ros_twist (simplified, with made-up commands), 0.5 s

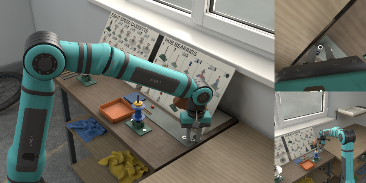R 685 -241 22, 0 0 -100, -86 52 0, 29. Camera -57 -912 873, 48 69 -54, 82 -58 0

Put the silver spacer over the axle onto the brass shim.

twist: {linear: {x: 0.000, y: -0.001, z: -0.001}, angular: {x: 0.00, y: 0.00, z: 0.02}}
gripper: {position: 0.012}
